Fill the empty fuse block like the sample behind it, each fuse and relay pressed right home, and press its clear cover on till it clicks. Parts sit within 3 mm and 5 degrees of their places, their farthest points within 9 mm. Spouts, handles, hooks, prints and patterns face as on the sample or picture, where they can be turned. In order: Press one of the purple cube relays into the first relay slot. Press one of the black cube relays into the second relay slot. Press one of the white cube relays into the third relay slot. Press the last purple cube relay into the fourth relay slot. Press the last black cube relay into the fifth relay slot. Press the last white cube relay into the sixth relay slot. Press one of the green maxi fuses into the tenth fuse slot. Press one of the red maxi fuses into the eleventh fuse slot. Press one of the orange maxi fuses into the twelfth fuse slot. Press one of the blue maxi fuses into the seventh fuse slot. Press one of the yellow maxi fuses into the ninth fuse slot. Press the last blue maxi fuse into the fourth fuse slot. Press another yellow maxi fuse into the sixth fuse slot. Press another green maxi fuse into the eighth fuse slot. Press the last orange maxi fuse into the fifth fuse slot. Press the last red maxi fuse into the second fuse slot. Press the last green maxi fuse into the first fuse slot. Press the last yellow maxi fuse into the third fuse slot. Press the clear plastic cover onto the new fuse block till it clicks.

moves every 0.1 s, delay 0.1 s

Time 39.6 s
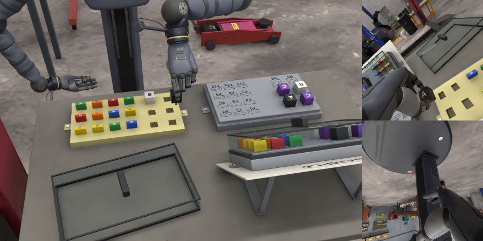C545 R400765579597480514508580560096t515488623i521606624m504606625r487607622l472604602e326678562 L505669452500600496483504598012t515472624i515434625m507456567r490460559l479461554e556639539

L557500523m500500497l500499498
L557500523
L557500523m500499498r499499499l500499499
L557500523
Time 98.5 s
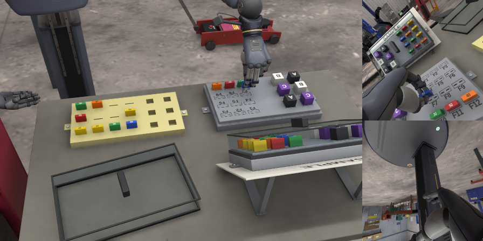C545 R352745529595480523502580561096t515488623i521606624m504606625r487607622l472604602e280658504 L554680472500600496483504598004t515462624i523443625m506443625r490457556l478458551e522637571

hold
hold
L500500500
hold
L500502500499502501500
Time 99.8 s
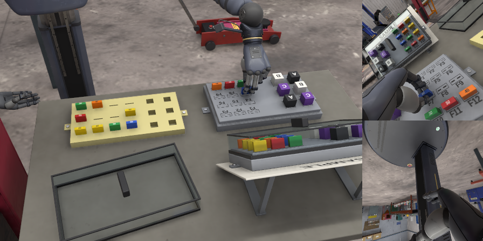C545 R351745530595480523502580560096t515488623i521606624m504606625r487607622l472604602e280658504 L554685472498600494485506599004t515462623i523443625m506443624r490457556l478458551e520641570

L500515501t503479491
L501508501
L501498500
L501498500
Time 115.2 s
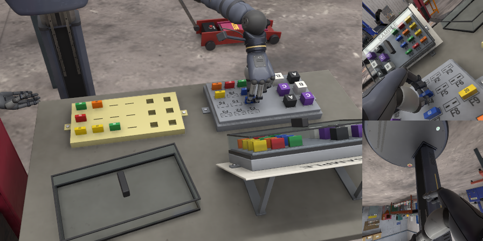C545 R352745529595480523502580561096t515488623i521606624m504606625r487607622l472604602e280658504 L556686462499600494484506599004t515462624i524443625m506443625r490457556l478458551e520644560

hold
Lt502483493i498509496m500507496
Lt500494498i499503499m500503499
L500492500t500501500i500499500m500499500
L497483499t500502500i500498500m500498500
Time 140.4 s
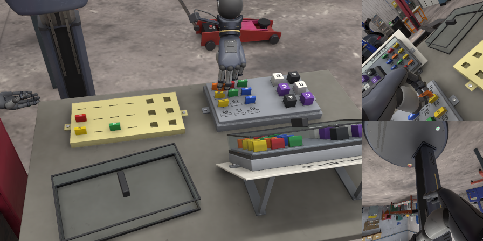C545 R352745529595480523502580560096t515488623i521606624m504606625r487607622l472604602e280658505 L538672460499600496487504599004t515463624i524444625m505444625r490457556l478458551e530608563

L522524499
L508519500
L501510500
hold
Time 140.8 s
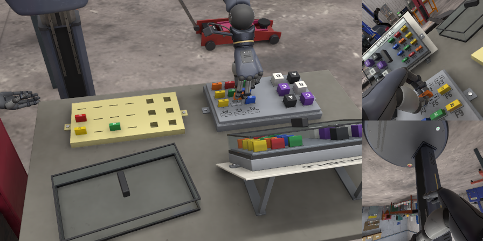C545 R352745529595480523502580561096t515488623i521606624m504606625r487607622l472604602e280658505 L546681460500600496483504599004t515463624i524444625m505444625r490457556l478458551e530610560

hold
hold
L498500500
L497500501500502501500
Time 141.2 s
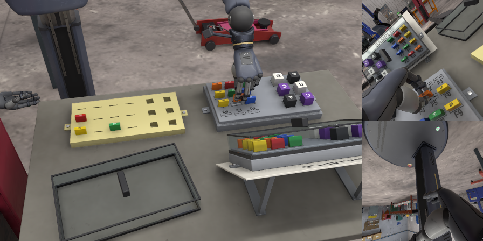C545 R352745529595480523502580561096t515488623i521606624m504606625r487607622l472604602e280658505 L546681460500600496483504599004t515463624i524444625m505444625r490457556l478458551e530610560

L498501501
L499503500
L499505500
L500507500
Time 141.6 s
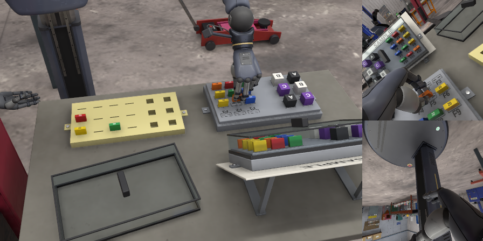C545 R352745529595480523502580561096t515488623i521606624m504606625r487607622l472604602e280658505 L545682460499600496485504599004t515463624i524444625m505444625r490457556l478458551e530610560

L500509500t501478491i497512495
L500512501
L500516501
L500518500
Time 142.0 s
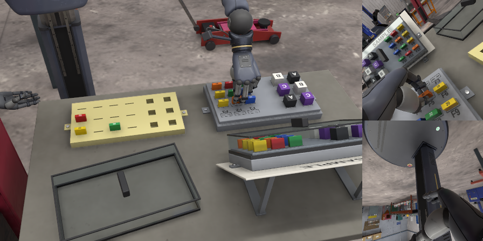C545 R351745529595480523502580560096t515488623i521606624m504606625r487607622l472604602e280658505 L545684460499600495485505599004t515463624i523444625m505444624r490457556l478458551e530611559

L500517501
L501515501t503477491i499511496m500509496
L502506500
L501499500
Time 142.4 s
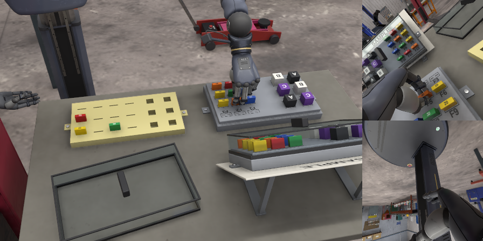C545 R351745530595480523502580560096t515488623i521606624m504606625r487607622l472604602e280658505 L545686460499600495485505599004t515463624i524444625m506444624r490457556l478458551e530611559

L500498500
hold
L500499500
hold
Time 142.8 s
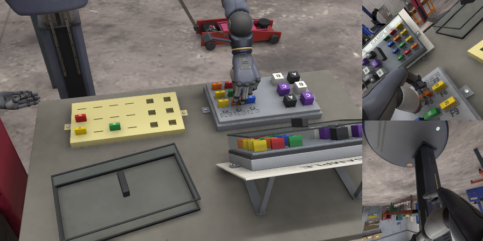C545 R352745529595480523502580561096t515488623i521606624m504606625r487607622l472604602e280658505 L545685460499600496485504599004t516463624i524444625m506444625r490457556l478458551e530611559

Lt501483493i498509496m500508496
Lt500494498i499503499m500503499
Lt500501500i500499500m500499500
L499492500t500502500i500498500m499498500
L497483500t500502500i500497500m500497500
L483476498t500503500i500496500m500496500
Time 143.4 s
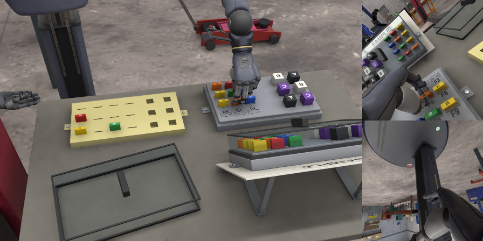C545 R352745529595480523502580561096t515488623i521606624m504606625r487607622l472604602e280658505 L545682460499600496485504599009t515466624i524442625m506442625r490457556l478458551e530610560

L467476497i500496500r500501502l500501501
L451483495r501504504l500500503
L441491494m500499500r500501505l500501504e501497495
L437498493m500499500r500501503l501503504e501499488
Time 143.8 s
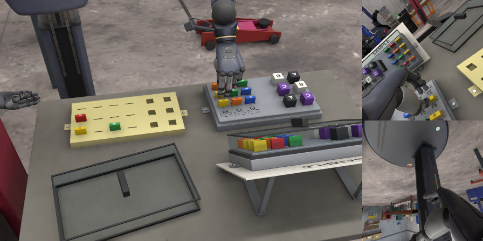C545 R352745529595480523502580561096t515488623i521606624m504606625r487607622l472604602e280658505 L525675458499600496485504599015t515468624i524438625m506438625r490459560l478459554e530609561

L436499492500499500500r500499504l501502505
L436500493
L436500493r500499503
L437501493r500500502l501500501
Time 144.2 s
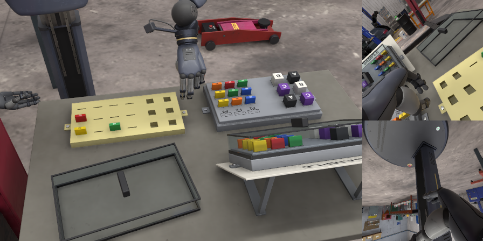C545 R352745529595480523502580561096t515488623i521606624m504606625r487607622l472604602e280658504 L498674454500600496484504599016t515468624i524438625m506438625r490459564l478461559e530611552

L437501493
L436500493r500501501l500500501e492510455
L436500493500499500500r500501501e487511449
L436500493e482513446
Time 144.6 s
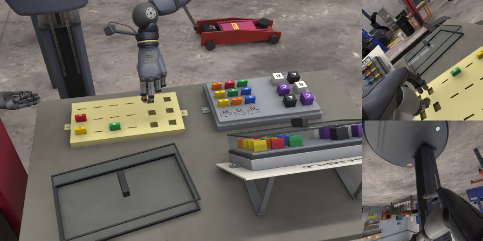C545 R352745529595480523502580561096t515488623i521606624m504606625r487607622l472604602e280658504 L471674451500600496484504599016t515468624i524438625m506438625r490459565l478461560e526616532

L436500493e475515444
L437500494e469513444
L438502494
L440510494
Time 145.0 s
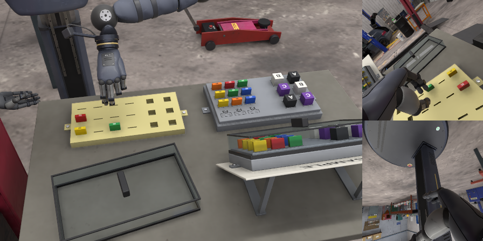C545 R352745529595480523502580561096t515488623i521606624m504606625r487607622l472604602e280658504 L444675448500600496483504599016t515468624i524438625m506438625r490460566l478461560e513622508

L446518494
L464525496e470517476
L483529499
L495525500
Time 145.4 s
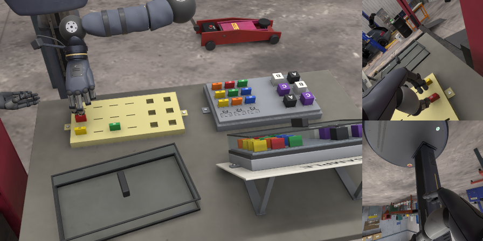C545 R351745529595480523502580561096t515488623i521606624m504606625r487607622l472604602e280658504 L427685446500600496483504599016t515468624i524438625m506438625r490460566l478461560e500631497

L500517501
L501508500
hold
L500500500
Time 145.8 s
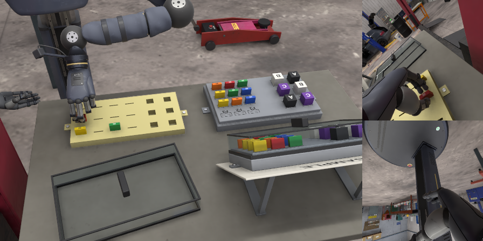C545 R352745529595480523502580561096t515488623i521606624m504606625r487607622l472604602e280658504 L427689446500600496484504599016t515468624i524438625m506438625r490460566l478461560e500633498

hold
hold
hold
L501501500t500495500i499505500m500504500
L501502500
